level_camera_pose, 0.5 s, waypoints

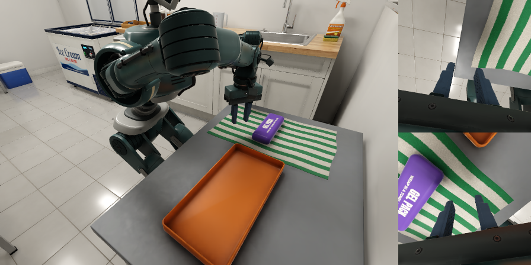R 136 360 574, 1 100 0, -96 1 -29, 35. L 200 362 820, 0 100 1, -58 1 -81, 34. Base. Camera 431, -1 59 81, 100 2 0
R534590393501600500404501471035 L550590455500600501442501419034 B500500500

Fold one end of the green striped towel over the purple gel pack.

R519595401500600500433500426034 L543599445500600500442500419034
